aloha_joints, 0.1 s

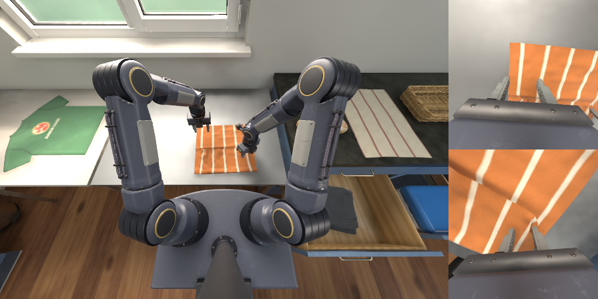R joints -12 51 -3 114 -45 26 14, 398 -118 372, 0 0 -100, 62 -79 0, 36. L joints -12 52 -5 89 -24 44 30, 518 123 424, 0 0 -100, 6 -100 0, 58. Torso joints 554. Base. Head 0 62. Camera 38 0 1101, 47 0 -88, 0 -100 0
[-0.211, 0.909, -0.083, 1.561, -0.411, 0.771, 0.525, 0.52, -0.209, 0.882, -0.048, 1.998, -0.778, 0.447, 0.251, 0.33, 0.554, 0.000, 0.000, 0.000, -0.001, 1.083]

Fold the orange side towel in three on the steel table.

[-0.191, 0.953, -0.075, 1.472, -0.403, 0.807, 0.497, 0.50, -0.209, 0.896, -0.055, 1.993, -0.784, 0.435, 0.255, 0.33, 0.554, 0.000, 0.000, 0.000, -0.002, 1.083]
